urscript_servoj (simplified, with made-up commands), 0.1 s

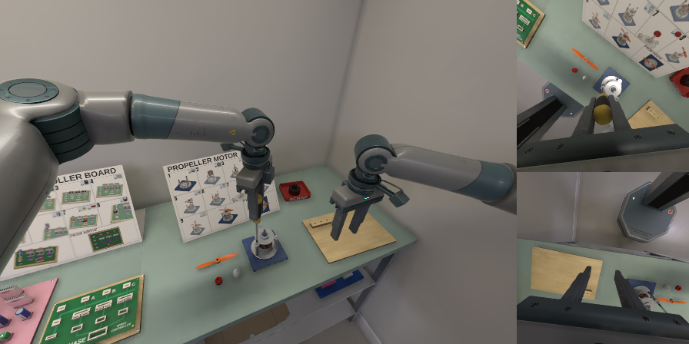R joints 79 66 -75 128 89 -97 52, 467 -343 188, 0 0 -100, -16 99 0, 56. L joints 107 3 -104 91 -73 77 141, 552 -99 235, 0 0 -100, 84 -55 0, 29. Torso joints 773. Base. Camera 142 -21 666, 80 -17 -57, -20 -98 0
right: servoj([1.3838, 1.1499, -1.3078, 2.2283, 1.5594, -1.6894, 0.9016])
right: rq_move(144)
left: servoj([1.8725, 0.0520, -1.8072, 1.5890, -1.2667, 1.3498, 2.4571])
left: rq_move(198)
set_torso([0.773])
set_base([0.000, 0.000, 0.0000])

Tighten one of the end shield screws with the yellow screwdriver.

left: servoj([1.8886, 0.0453, -1.8425, 1.5903, -1.2483, 1.3160, 2.7814])
left: rq_move(218)
set_base([0.000, 0.000, 0.0001])
